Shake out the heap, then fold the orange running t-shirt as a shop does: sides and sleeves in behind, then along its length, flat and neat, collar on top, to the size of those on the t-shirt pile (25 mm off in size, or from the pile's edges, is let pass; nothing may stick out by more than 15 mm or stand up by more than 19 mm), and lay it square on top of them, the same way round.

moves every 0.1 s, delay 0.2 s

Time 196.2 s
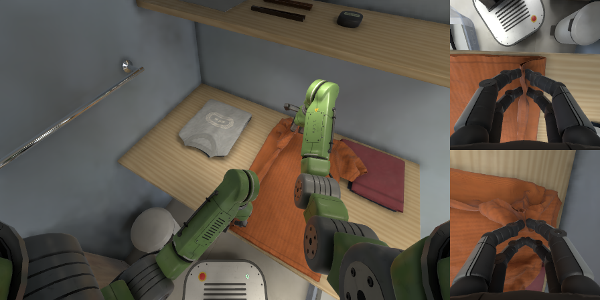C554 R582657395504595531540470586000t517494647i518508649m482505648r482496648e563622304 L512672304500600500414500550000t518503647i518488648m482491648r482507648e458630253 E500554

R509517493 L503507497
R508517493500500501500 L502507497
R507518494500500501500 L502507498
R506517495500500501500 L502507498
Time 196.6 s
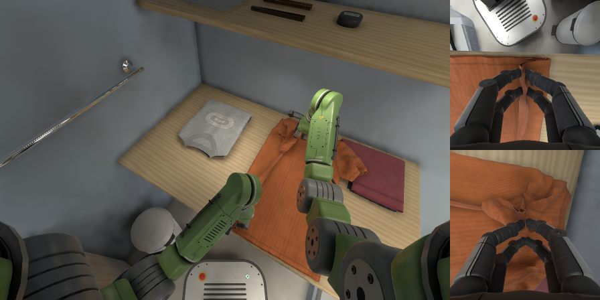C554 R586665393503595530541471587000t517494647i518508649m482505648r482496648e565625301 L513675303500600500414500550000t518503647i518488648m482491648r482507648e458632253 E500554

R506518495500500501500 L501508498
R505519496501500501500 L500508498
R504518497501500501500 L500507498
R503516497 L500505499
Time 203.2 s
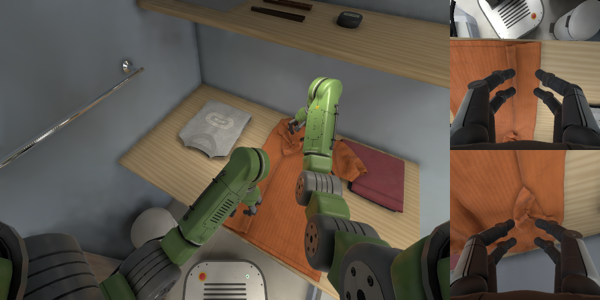C554 R581656388505599516425493566033t518476647i518525647m482524647r482476647e563619307 L515656311500600500414500550032t518524647i518476646m482476646r482524646e463617259 E500554

R494500501500493499500
R496500500500497499500
hold
hold
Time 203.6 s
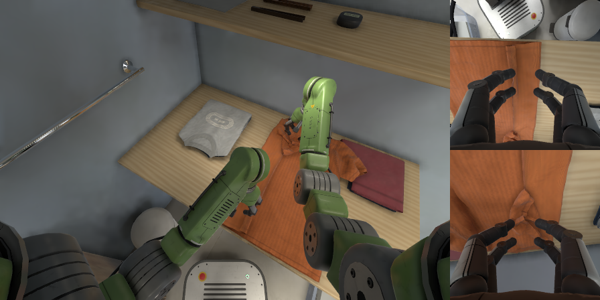C554 R579657389506599516418495558033t518476647i518525647m482524647r482476647e562619307 L515656311500600500414500550032t518524647i518476646m482476646r482524646e463617259 E500554

hold
R500499499500502501500
R500499500500505502500
R500500500501509503500
R500502501501512505500
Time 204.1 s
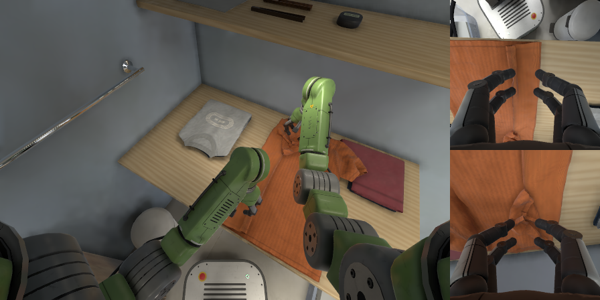C554 R579657390505599516420495559033t518476647i518525647m482524647r482476647e562619308 L516656311500600500414500550032t518524647i518476646m482476646r482524646e463617259 E500554

R500502501501514506500
R501502501500515506500
R501502501500516507500
R501502501501517507500
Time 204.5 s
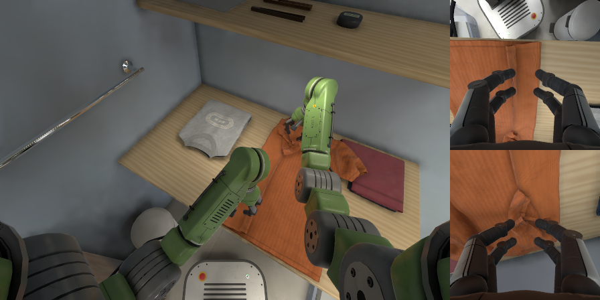C554 R579658390501599516432489573033t518476647i518525647m482524647r482476647e564618308 L515656311500600500414500550032t518524647i518476646m482476646r482524646e463617259 E500554

R501502501501517507500
R500502502501517506500
R500502502501517506500
R501503501501516507500
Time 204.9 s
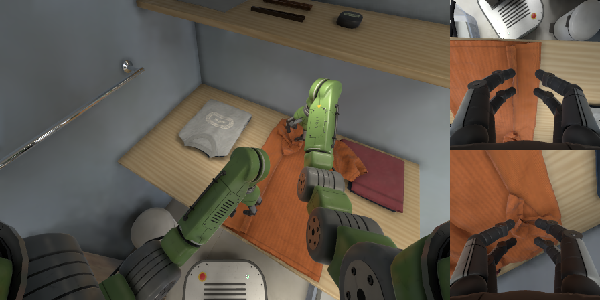C554 R580659391495598517454483587033t518476647i518525647m482524647r482476647e565618308 L515656311500600500414500550032t518524647i518476646m482476646r482524646e463617259 E500554

R501502501501516507500
R500502501501516507500
R500502501501517506500
R501502501501517506500
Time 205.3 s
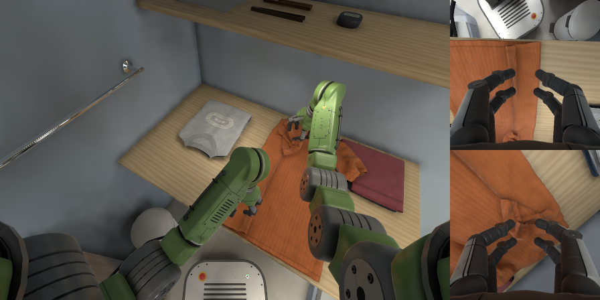C554 R580661392490598519478479595033t518476647i518525647m482524647r482476647e567619308 L515656311500600500414500550032t518524647i518476646m482476646r482524646e463617259 E500554

R501502501500516507500
R500502501500516507500
R500502502501517507500
R500503501501517506500
